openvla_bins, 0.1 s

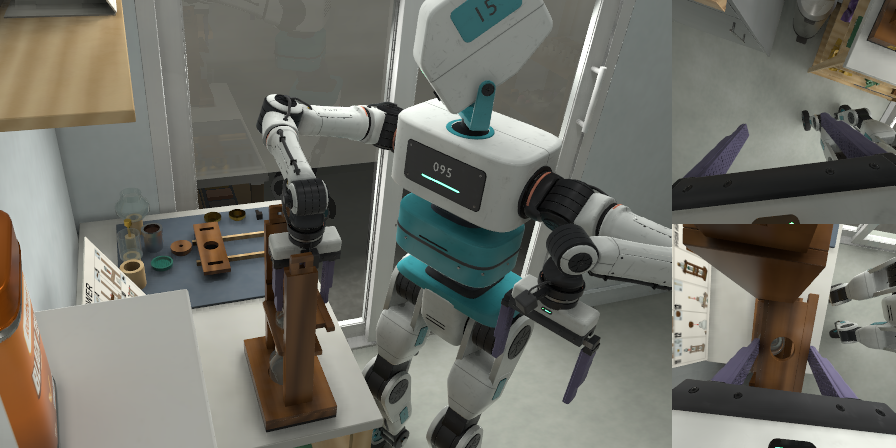R -69 152 1243, -8 77 63, 95 -13 28, 83. L 341 255 1066, -5 84 54, -69 -42 58, 128. Base. Camera 1042, 5 -84 -54

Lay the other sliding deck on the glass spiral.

122 129 126 128 128 128 146 128 128 128 128 128 128 255 128 128 128
